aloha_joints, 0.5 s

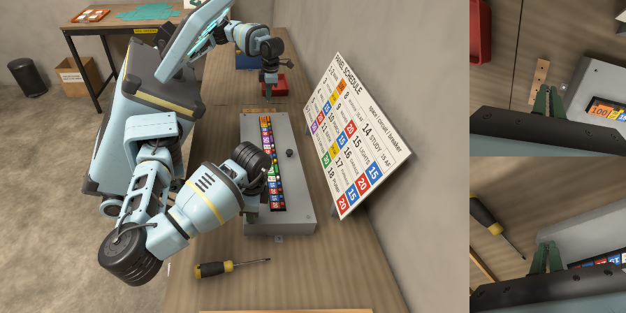R joints 120 107 -67 133 105 -104 -131, 286 -464 937, 1 0 -100, 35 94 0, 8. L joints 146 23 -100 93 110 -90 57, 518 88 958, -1 2 -100, -18 -98 -1, 8. Torso joints 313. Base. Camera 160 -884 1565, 15 72 -68, 97 -23 -2
[2.540, 0.408, -1.741, 1.617, 1.928, -1.565, 0.991, 0.07, 2.096, 1.865, -1.164, 2.320, 1.829, -1.812, -2.294, 0.07, 0.313, 0.000, 0.000, 0.000]

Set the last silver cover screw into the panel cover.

[2.621, 0.244, -1.832, 1.440, 2.033, -1.513, 1.935, 0.00, 2.041, 1.877, -1.114, 2.322, 1.836, -1.791, -1.173, 0.00, 0.312, 0.000, 0.000, 0.000]
